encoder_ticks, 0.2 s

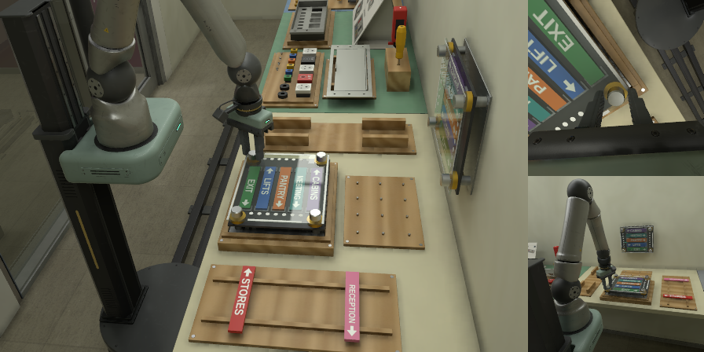R joints 22 19 18 137 -14 26 129, 380 -34 75, 0 0 -100, -85 52 0, 34. Torso joints 538. Base. Camera 608 -1093 786, -15 79 -59, 99 14 -7
2302,2267,2256,3603,1890,2338,3517,34,538,0,0,2048

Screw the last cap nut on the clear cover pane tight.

2310,2268,2265,3604,1883,2338,3487,39,538,0,0,2048
